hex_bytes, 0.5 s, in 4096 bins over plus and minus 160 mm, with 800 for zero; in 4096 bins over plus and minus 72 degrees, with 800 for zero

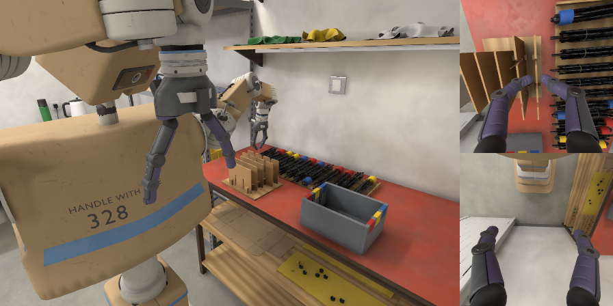R -60 179 344, 0 100 0, 74 0 67, 126, tips 0 -74 146, 0 74 147. L 127 474 1205, -9 99 11, 76 0 65, 12, tips 0 15 146, 0 -14 146. Base. Camera 1447, -1 39 92, 100 4 0

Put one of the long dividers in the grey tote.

8008008008008008000008008008008008008007BC7F697D800800800E63800800800800800800800800800
